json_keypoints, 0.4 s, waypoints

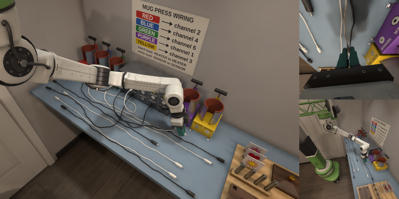R 745 -350 72, 9 -34 -94, 97 24 0, 11. Base. Camera 228 -443 736, 63 36 -69, 55 -83 8
{"arm": {"points": [734.8, -310.0, 184.3, 730.4, -354.0, 71.7, 760.3, -346.5, 71.8]}, "base": [0.0, 0.0, 0.000]}

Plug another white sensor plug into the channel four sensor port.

{"arm": {"points": [730.4, -242.2, 199.1, 750.2, -279.5, 86.3, 765.1, -266.2, 86.3]}}
